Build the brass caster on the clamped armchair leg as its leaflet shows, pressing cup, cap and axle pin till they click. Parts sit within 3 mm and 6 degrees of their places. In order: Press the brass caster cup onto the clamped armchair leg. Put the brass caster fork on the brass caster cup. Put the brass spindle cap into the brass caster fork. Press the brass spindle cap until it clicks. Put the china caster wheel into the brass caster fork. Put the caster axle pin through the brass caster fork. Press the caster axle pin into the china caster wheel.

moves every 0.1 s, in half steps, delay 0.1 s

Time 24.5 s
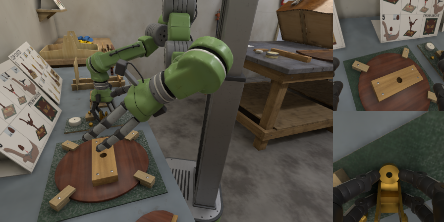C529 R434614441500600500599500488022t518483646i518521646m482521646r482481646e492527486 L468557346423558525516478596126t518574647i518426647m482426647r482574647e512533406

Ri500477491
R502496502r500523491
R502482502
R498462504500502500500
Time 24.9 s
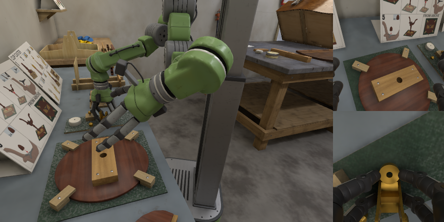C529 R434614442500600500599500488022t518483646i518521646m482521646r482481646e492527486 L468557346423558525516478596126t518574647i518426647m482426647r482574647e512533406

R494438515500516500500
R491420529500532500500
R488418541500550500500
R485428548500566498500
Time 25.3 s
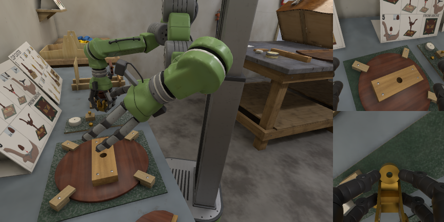C529 R432598447499600500594501465022t518483646i518521646m482521646r482481646e496526490 L468557346423558526516478596126t518574647i518426647m482426647r482574647e512533406

R483438548500574498500
R483444544500576500500
R486452542502576498500
R486454542502576498500
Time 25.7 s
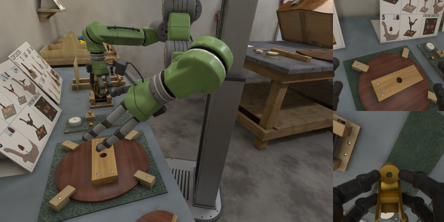C529 R428586457500600500560500420022t518483646i518521646m482521646r482481646e496522494 L468557346423558526516478596126t518574647i518426647m482426647r482574647e512533405

R487456544500576500500
R487460544500576500500
R486462542500574498500
R487464544500574498500e491484511
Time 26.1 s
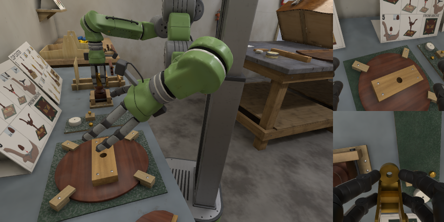C529 R425578465500600500514500401022t518483646i518521646m482521646r482481646e496519497 L468557346423558526516478596126t518574647i518426647m482426647r482574647e512533405

R485464546500574500500e493486513
R485466546502574500500e493484513
R483466548500574500500
R484468554500574500500
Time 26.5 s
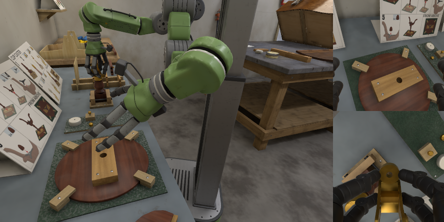C529 R422571475500600500458500409022t518483646i518521646m482521646r482481646e494516500 L468557346423558526516478596126t518574647i518426647m482426647r482574647e512533405

R482468560500574500500
R479468565500574500500
R478472573502568500500
R476478577502560500500
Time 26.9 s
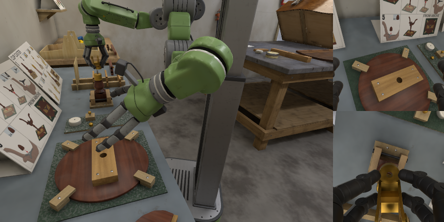C529 R416564490500600500413500451022t518483646i518521646m482521646r482481646e491510505 L468557346423558526516478596126t518574647i518426647m482426647r482574647e512533405

R481488562500538500500
R487496544500518500500
R496500523
hold
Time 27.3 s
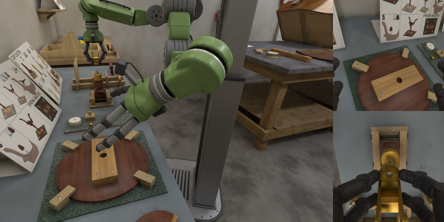C529 R412563500501600500405501469022t518483646i518521646m482521646r482481646e489508508 L468557346423558525516479596126t518574647i518426647m482426647r482574647e512533405

hold
hold
R502508496500498502500
R501520492502498502500
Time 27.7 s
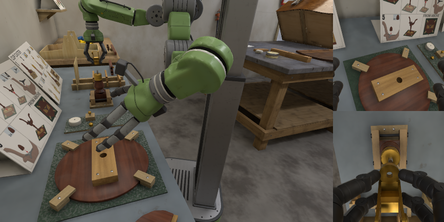C529 R413564500500600500405500468022t518483646i518521646m482521646r482481646e489509508 L468557346423558525516478596126t518574647i518426647m482426647r482574647e512533405

R503526492502498502500
R503524494
R504520498
R502514500
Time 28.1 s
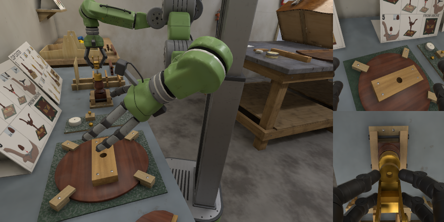C529 R413570498500600501406500467022t518483646i518521646m482521646r482481646e489511507 L468557346423558525516478596126t518574647i518426647m482426647r482574647e512533405

R502512502
R502508502
R502502502
hold
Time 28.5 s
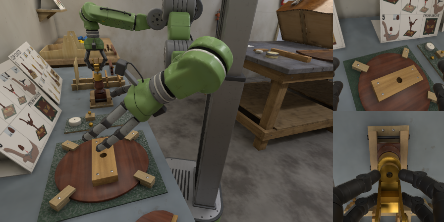C529 R413572498500600501406500467022t518483646i518521646m482521646r482481646e489512507 L468557346423558525516478596126t518574647i518426647m482426647r482574647e512533405

hold
hold
R502506502
R502514502t500515494i500477490m500476490
R502516502
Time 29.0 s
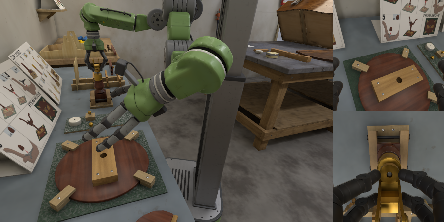C529 R413574498500600501406500467022t518483646i518521646m482521646r482481646e490513507 L468557346423558525516478596126t518574647i518426647m482426647r482574647e512533405

R502514502
R502508502
hold
hold
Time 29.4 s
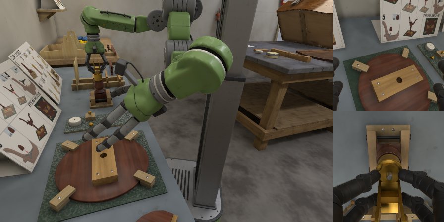C529 R413576498499600501406500467022t518483646i518521646m482521646r482481646e489513507 L468557346423558525516478596126t518574647i518426647m482426647r482574647e512533405

Rt500508497i500488496m500488496r500512496
Rt500499500i500499500m500499500r500501500
Ri500501500m500501500r500499500
R502500502t500499500i500501500m500501500r500499500
Rt500498500i500502500m500502500r500498500
Rt500497500i500502500m500502500r500498500
Rt500490500i500509500m500508500r500491500
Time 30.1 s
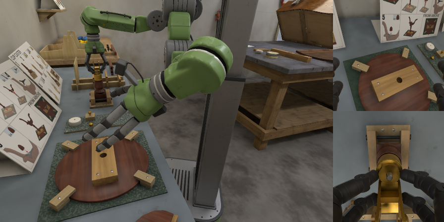C529 R413576498499600501406500467027t518480647i518523646m482524647r482479647e489513507 L468557346423558525516478596126t518574647i518426647m482426647r482574647e512533405

Rt500487500i500512500m500511500r500488500
Ri500509500m500508500
Ri500504500
hold
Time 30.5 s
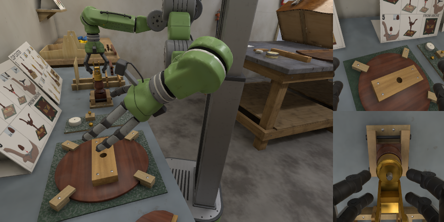C529 R413576498499600501406500467051t518467647i518534646m482533647r482467647e490513507 L468557346423558525516478596126t518574647i518426647m482426647r482574647e512533405

hold
R502482500t500503500i500497500m500497500r500504500
R504464498t500509500i500492500m500491500r500509500
R506448481t500502500i500498500m500497500r500503500
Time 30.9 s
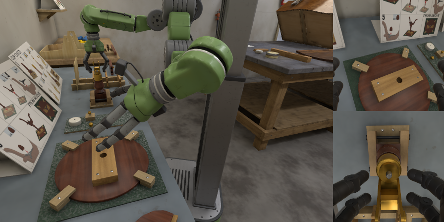C529 R412573498499600501405500467049t518468647i518533646m482532647r482468647e489513507 L468557346423558525516478596126t518574647i518426647m482426647r482574647e512533406

R510444459498500500500t500507498i500490498m500489497r500511497
R513472432490504501500t500504500i500497500m500497500r500504500
R516512410482510500500i500496500m500496500r500504500
R518538406474516499500t500499501i500500501m500501501r500500501e511520489
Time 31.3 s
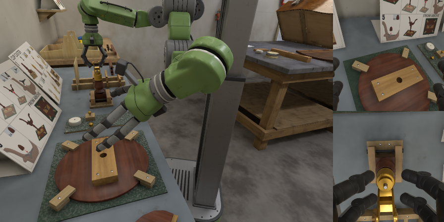C529 R414566486498600496405497469034t518475646i518525646m482524646r482476646e491509505 L468557346423558525516478596126t518574647i518426647m482426647r482574647e512533405

R516548408466520500500t500506498i500489498m500490498r500511497e515528494
R516554410462522498500t500501500i500499500m500499500r500501500e518532498 Le500500500
R517554412460522498500t500504499i500496499m500495499r500505499
R517556412457522497500t500498501i500503501m500503501r500495501
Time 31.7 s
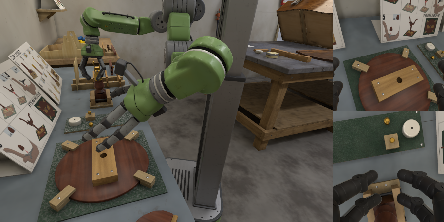C529 R418578462497595469401493488027t518478646i518521646m482520646r482481646e494516502 L468557346423558525516478596126t518574647i518426647m482426647r482574647e512533406

R517558412459522494500m500503501
R517558412461520494500r500496501
R515560414463518494500
R512560422469514495500
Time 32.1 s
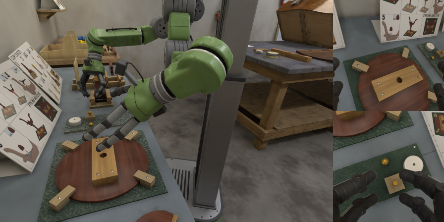C529 R421591441496583444400498504030t518477646i518522646m482523646r482477646e495522501 L468557346423558525516479596126t518574647i518426647m482426647r482574647e512533406

R507556433477512496500
R503546451
R501534472494502501500
R501516490
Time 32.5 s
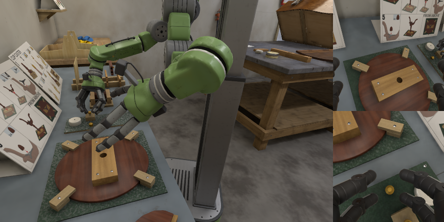C529 R422601429495577436400501509030t518477646i518523646m482523647r482477647e491524497 L468557346423558525516478596126t518574647i518426647m482426647r482574647e512533406

R502504500498502502500
hold
hold
hold
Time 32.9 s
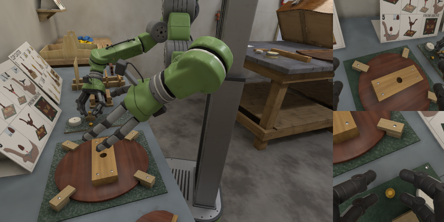C529 R422602429494576436400500510030t518477646i518523646m482523647r482477647e492525497 L468557346423558525516479596126t518574647i518426647m482426647r482574647e512533406

hold
hold
R500498502
R500498502
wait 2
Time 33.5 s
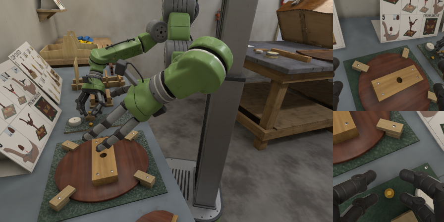C529 R422602429494576436400500510030t518477646i518523646m482523647r482477647e491525497 L468557346423558525516478596126t518574647i518426647m482426647r482574647e512533406

R500508498
R500520496
R501530492
R501536490
R501532494
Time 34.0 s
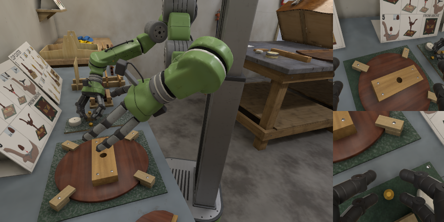C529 R421606428494576436400500510030t518477646i518523646m482523647r482477647e489525496 L468557346423558525516478596126t518574647i518426647m482426647r482574647e512533406

R502524496
R502512498
hold
hold
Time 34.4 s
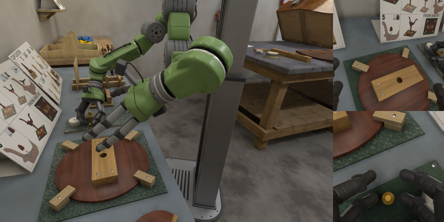C529 R421612426494576436400500510030t518477646i518523646m482523646r482477646e486525494 L468557346423558525516479596126t518574647i518426647m482426647r482574647e512533406

hold
R504502502t500502500i500498500m500498500r500503500
Rt500505500i500496500m500495500r500505500
hold
Rt500505500i500496500m500495500r500505500
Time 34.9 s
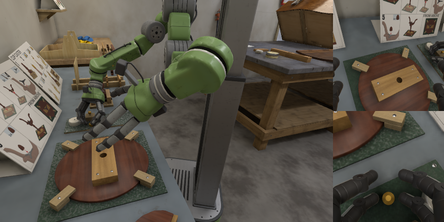C529 R421612426494576436400500510023t518481646i518520646m482520647r482479647e486525494 L468557346423558525516478596126t518574647i518426647m482426647r482574647e512533406

Rt500505500i500496500m500495500r500505500
Rt500505500i500496500m500495500r500505500
Rt500505500i500496500m500495500r500505500
Rt500505500i500496500m500495500r500506500
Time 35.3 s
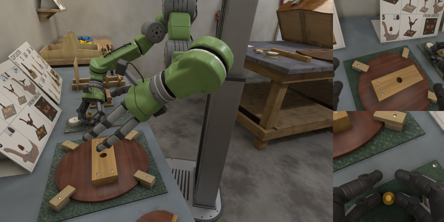C529 R421612426494576436400500510014t518486646i518516646m482516647r482482647e486525494 L468557346423558525516478596126t518574647i518426647m482426647r482574647e512533406

Rt500505500i500496500m500495500
Rt500505500i500496500m500499500r500501499
Rt500505500i500496500m500500499r500501499
Rt500505500i500496500
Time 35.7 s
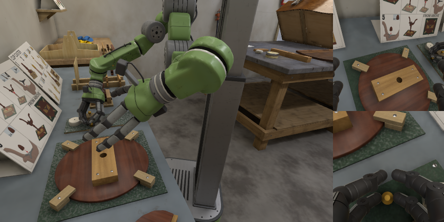C529 R421612426494576436400500510004t518492646i518511646m482514647r482482647e486525494 L468557346423558525516479596126t518574647i518426647m482426647r482574647e512533405

Ri500496500
Ri500495500r500501500
Ri500495500
Rt500503499i500496498m500496499r500504499
Rt500504498i500495497m500495498r500506498
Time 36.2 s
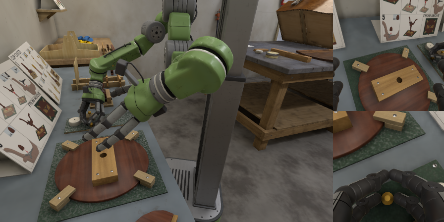C529 R421612426494576436400500510000t518495647i518508647m482514646r482482647e486525494 L468557346423558525516478596126t518574647i518426647m482426647r482574647e512533406

Rt500505498
hold
R502500504m500496499
R502498504
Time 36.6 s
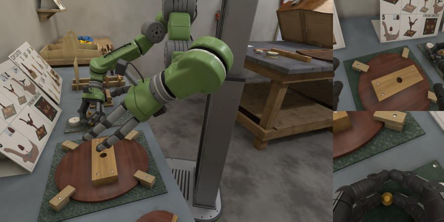C529 R421612426494576436400500510000t518496647i518508647m482513646r482483646e486525494 L468557346423558525516478596126t518574647i518426647m482426647r482574647e512533406

R502484504
R502464504
R500440516500498500500t500503498i500495498
R499426532500496500500r500505499
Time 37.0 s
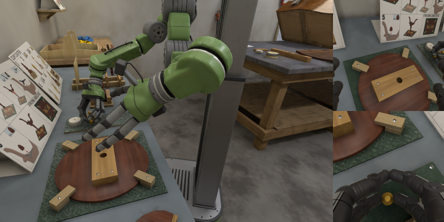C529 R421607427494577436400500510000t518496647i518508647m482513646r482483646e488525495 L468557346423558526516478596126t518574647i518426647m482426647r482574647e512533406

R497420551500492500500
R495424565502486500500
R494428573502482500500i500496498
R494432577500480498500
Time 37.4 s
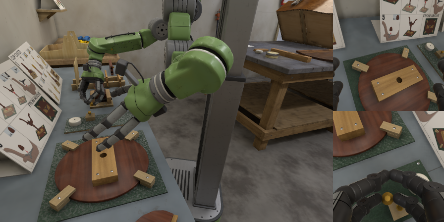C529 R421590439498577437400499502000t518496646i518508647m482513646r482483646e493522500 L468557346423558526516478596126t518574647i518426647m482426647r482574647e512533406

R493436581500478498500
R493438583500478500500
R493438585500478500500t500502499
R493440585500478498500
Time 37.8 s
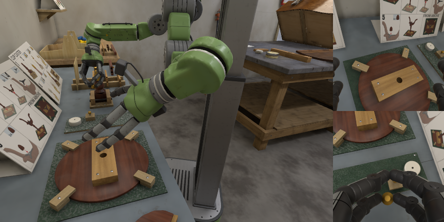C529 R419574459509577437401499485000t518496646i518509646m482513646r482483646e490516507 L468557346423558526516478596126t518574647i518426647m482426647r482574647e512533405

R493442587500478498500
R491448589500480498500
R490462590500484498500
R489478584500486498500
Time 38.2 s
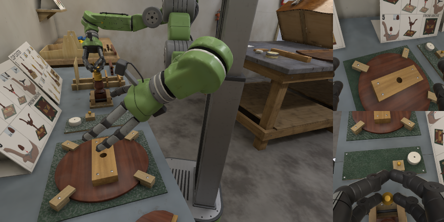C529 R417565475517577438404500473000t518495646i518508646m482513646r482483646e485510512 L468557346423558526516478596126t518574647i518426647m482426647r482574647e512533405

R490500561
R494514539500496500500
R500512518
hold
